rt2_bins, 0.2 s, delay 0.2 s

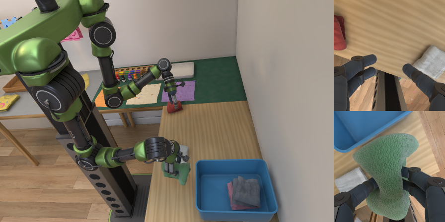R 388 -203 213, 4 -1 -100, -42 -91 -1, 21, tips 0 -19 144, 12 19 146, -12 20 146. L 350 243 206, 3 -7 -100, 33 -94 7, 42, tips 0 30 145, 12 -29 147, -12 -29 147. Base. Camera 542 -756 1062, -18 73 -66, 98 9 -17

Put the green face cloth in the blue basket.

0 137 125 128 129 130 99 243 128 128 128 128 128 128 128 128 128 128 128 128 128 128 128 169 128 128 128 128 128 128 128 128 128 128 128 128
